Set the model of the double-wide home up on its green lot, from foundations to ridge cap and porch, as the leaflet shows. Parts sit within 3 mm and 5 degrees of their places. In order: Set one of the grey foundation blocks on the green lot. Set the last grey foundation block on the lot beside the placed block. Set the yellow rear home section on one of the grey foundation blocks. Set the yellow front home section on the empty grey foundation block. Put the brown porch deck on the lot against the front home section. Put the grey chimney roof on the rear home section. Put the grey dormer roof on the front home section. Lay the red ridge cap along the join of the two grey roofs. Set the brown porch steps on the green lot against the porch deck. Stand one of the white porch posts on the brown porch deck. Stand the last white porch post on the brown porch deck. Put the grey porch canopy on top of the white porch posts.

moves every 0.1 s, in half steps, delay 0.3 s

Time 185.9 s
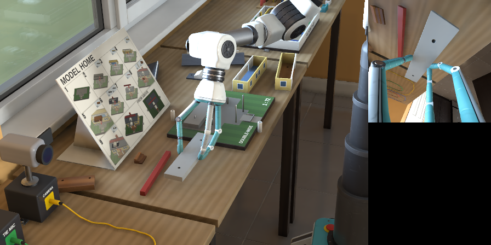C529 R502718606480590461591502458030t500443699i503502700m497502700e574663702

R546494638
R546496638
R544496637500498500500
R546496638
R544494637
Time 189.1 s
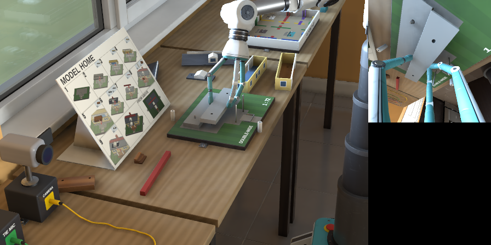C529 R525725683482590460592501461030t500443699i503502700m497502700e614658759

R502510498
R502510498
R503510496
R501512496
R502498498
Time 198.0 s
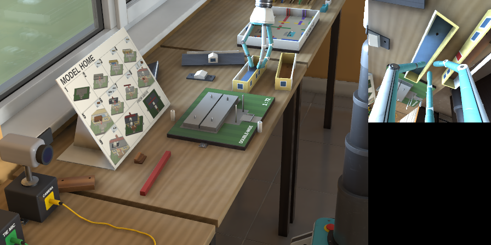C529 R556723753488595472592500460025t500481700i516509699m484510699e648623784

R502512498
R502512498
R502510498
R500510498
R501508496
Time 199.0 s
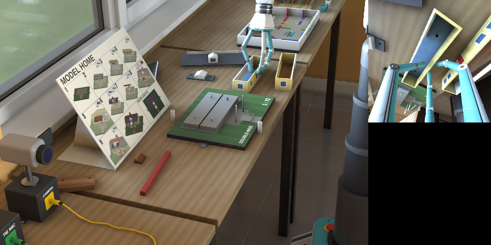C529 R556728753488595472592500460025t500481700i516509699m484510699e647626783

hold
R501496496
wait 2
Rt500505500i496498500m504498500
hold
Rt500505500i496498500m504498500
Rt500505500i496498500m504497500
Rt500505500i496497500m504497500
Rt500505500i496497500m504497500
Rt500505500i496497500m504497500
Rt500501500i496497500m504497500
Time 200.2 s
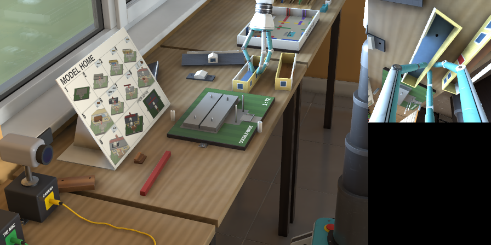C529 R556728753488595472592500460012t500489700i511507699m489507699e647626783

Ri495497500m499500500
Rt500500499m499500499
Rt500503499i498498499m502498499
Rt500513495i487491493m515491494
Rt500522491i475484486m527484487
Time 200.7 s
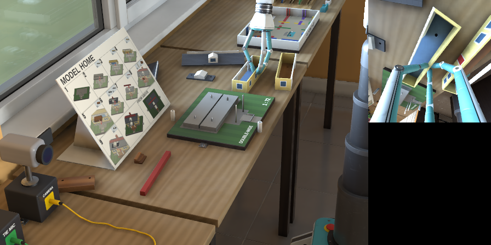C529 R556728753488595472592500460006t500490700i506505700m491505700e647626783

Rt500529487i468480481m532480482
hold
Rm529481483
Rm531481482
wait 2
R503470496t500526488
R499440496500498500500
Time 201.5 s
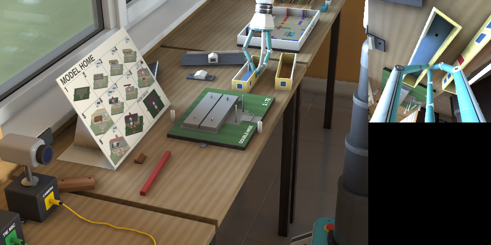C529 R556728753488595472592500460000t500493699i503504699m496504698e647626783

R488412486505484505500
R476402472511464508500
R463414455516444511500
R452434445520428512500
R447460438523420510500
R444476438525416510500
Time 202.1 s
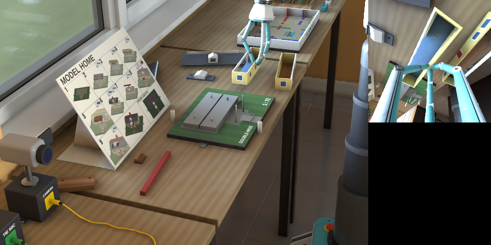C529 R554716751488596474595504470000t500493698i503504699m496504698e646622785

R444486438523416508500
R444490438523414508500
R446492438521414506500
R446494436519414505500
R446494436520414503500
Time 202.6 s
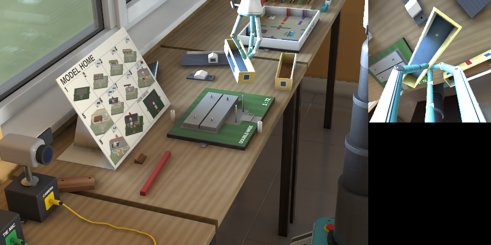C529 R544709740494598484596511527000t500493698i503504699m496504698e629631781

R446494436518414501500
R446494438519414497500
R444494438517414495500
R444494438517414495500
R444494438515414492500
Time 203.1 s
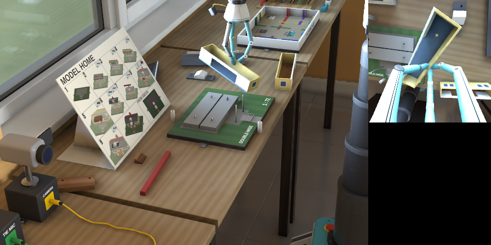C529 R533709728498600495563505578000t500493698i503504699m496504698e609636774

R446496436514414490500
R446496436512414488500
R446496436513414486500
R446494438511414486500
R446494438511414484500
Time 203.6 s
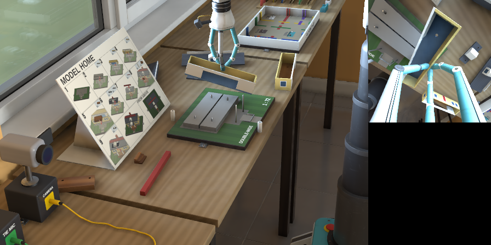C529 R521708717503600506508493599000t500493698i503504699m496504698e588636763

R446496438509414481500
R446498438510414479500
R447500438508416477500
R451502443508420477500
R454506446506428479500
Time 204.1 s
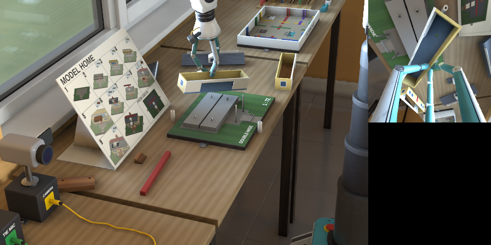C529 R510708705508598517449489585000t500493698i503504699m496504698e570632749

R461514455505438481500e452492425
R470522462503452484500
R482528477502468488500
R492528487
R499520496
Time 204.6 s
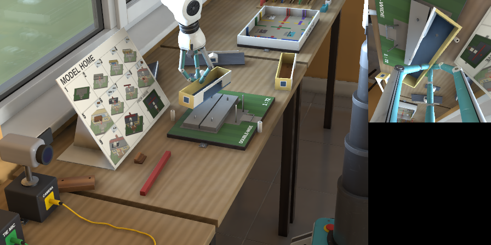C529 R501710695512596527412497548000t500493698i503504699m496504698e558628733

hold
R500502498
hold
hold
hold
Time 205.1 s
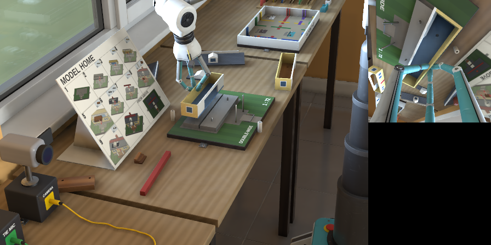C529 R499714693513595529408500539000t500493698i503504699m496504698e557629730

R502498498
R502502498498500500500
R500506498
R500508498498498498500
R500508498498498498500
R500508498498498498500
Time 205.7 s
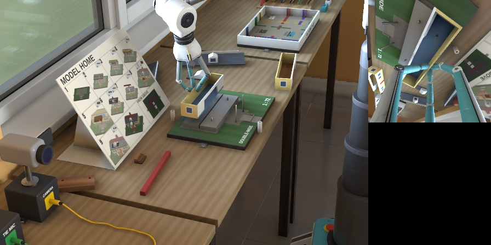C529 R499715693512595528408500539000t500493698i503504699m496504698e557630730

R502508500
R502508498498500500500
R502510498
R500510498
R500510498
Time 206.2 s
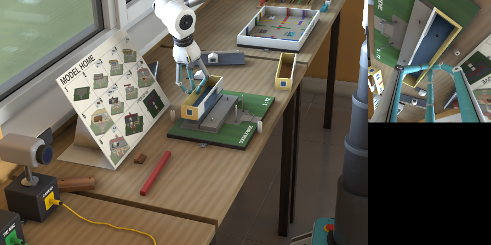C529 R499717693513595527408502538000t500493698i503504699m496504698e557631729

R500510498
R502510498
R502510498
R502508498
hold
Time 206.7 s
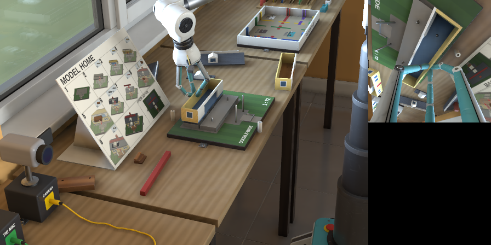C529 R499720693513595527408502538000t500493698i503504699m496504698e557632729

R501500496
hold
hold
Rt500497498i500498497m500498498
Rt500495498i509503501m490504501
Rt500495498i510504501
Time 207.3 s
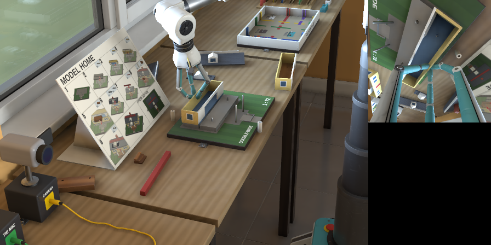C529 R499721693513595527408502538000t500493698i503504699m496504698e557632728

R502500498t500493499i512505502m488506502
R502498498t500491501i510505501
Rt500493502i505503500
Rt500497503i501501500
hold
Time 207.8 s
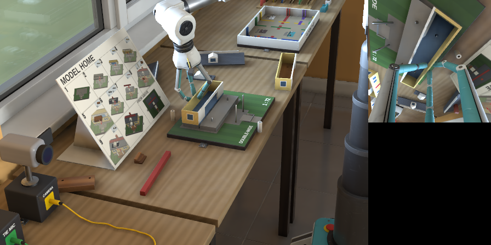C529 R499722693513595527408502538024t500483696i516509700m484510699e557632728

hold
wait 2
R502470498t500503499i496498499m504498499
R508440501500498502500t500507498i491495497m509495497
R527416519499496508500t500500501i499500500m501500500
R554412542498496514500t500498501i503501501
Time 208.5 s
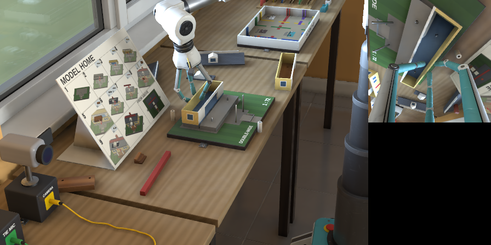C529 R499721693514595527408502538027t500481699i517510699m483510699e557632729

R584430565497494520500e577484635
R606450583498492524500t500499500e603490645
R619474591498492526500m499500500
R623486592498490526500
R621494591498490524500
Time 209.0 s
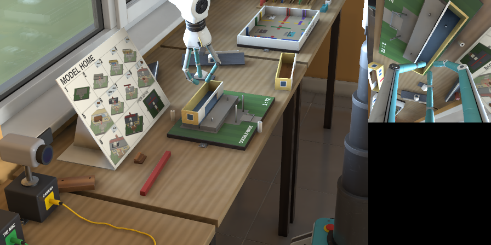C529 R509707702502597525406493535025t500481699i516509699m484510699e567627749

R621496589499490520500
R619498589500492512500
R617498591501494506500
R615496590503496496500
R613496590504496490500
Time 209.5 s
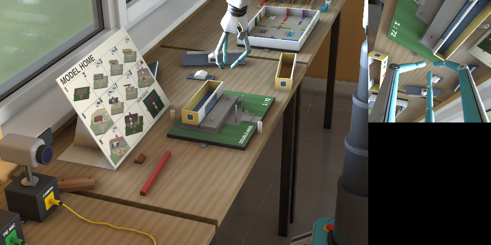C529 R531705722484596524407478529025t500481699i516509699m484510699e596623775

R611496590505496483500
R608498591508496477500
R608502591509498473500
R607508589507498473500
R598524581506500475500
